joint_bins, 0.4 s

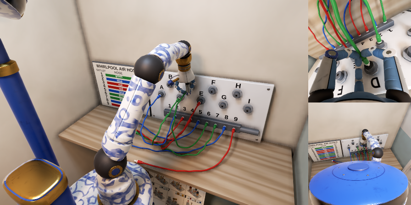R joints 31 29 38 77 -20 69 -27, 602 -61 1150, 18 -1 -98, 82 56 14, 4, tips 0 -9 132, 13 5 133, -7 1 133. Torso joints 580. Base. Camera -284 -413 1655, 73 46 -50, 49 -87 -7

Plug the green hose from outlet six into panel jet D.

128 129 128 127 128 128 128 0 128 133 124 122 124 122 134 125 122 128 128 128 128
